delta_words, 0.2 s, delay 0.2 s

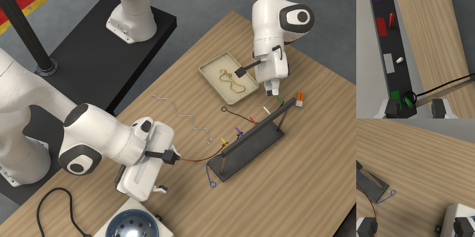R -57 891 300, 72 64 -27, -35 0 -94, 80. L 250 953 571, 6 47 -88, -9 88 46, 33. Camera 1162, -3 89 45, 100 4 0

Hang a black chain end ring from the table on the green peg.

R right 0 L left 14 up 9 away 28 tipnear 1 ccw 15 tipleft 19 open 40
